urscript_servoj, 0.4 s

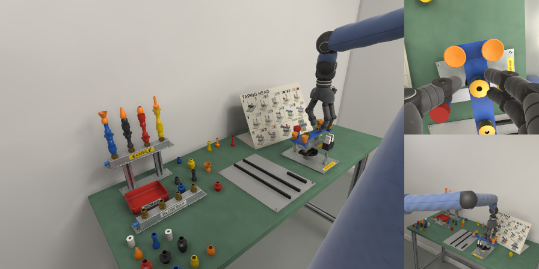R joints 115 57 -130 88 -72 14 -62, 778 -588 1017, -1 0 -100, -100 0 1, 33, tips 0 -25 176, 15 27 178, -15 33 179. Torso joints 780. Base. Camera 41 272 1495, 84 -32 -44, -39 -92 -7
servoj([1.9986, 1.0005, -2.2682, 1.5277, -1.2551, 0.2406, -1.0868])
rq_move(200)
set_thumb([0.000, -0.025, 0.176])
set_index([0.015, 0.027, 0.178])
set_middle([-0.015, 0.033, 0.179])
set_torso([0.780])
set_base([0.000, 0.000, 0.0000])

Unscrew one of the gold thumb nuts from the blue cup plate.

servoj([2.0304, 1.0517, -2.2779, 1.6136, -1.2617, 0.2025, -1.0580])
rq_move(210)
set_thumb([0.000, -0.026, 0.177])
set_index([0.015, 0.024, 0.178])
set_middle([-0.015, 0.023, 0.178])
set_torso([0.779])
set_base([0.000, 0.000, 0.0014])
